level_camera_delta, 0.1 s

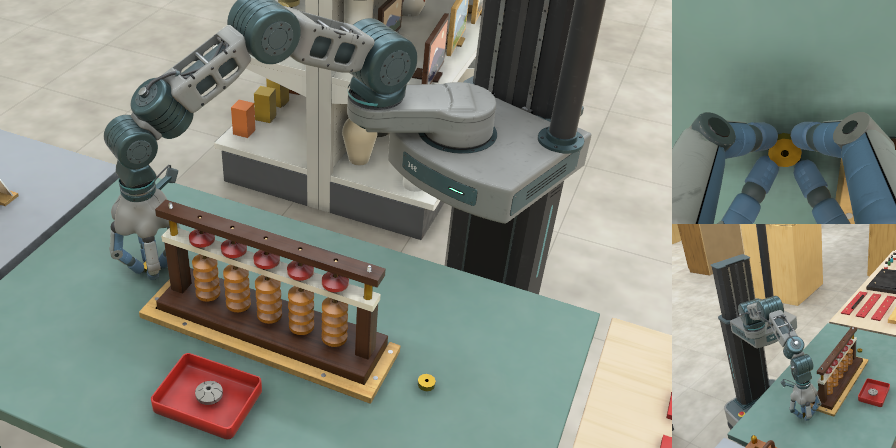R -325 1024 1166, 0 100 0, 34 0 -94, 28, tips 0 -21 158, 22 0 158, 0 26 157, -20 0 158. Base. Camera 1044, 1 62 78, 100 -1 0

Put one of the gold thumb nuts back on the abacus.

R500500500500500500479t500507496i488500494m500489495r512500494 B500500500
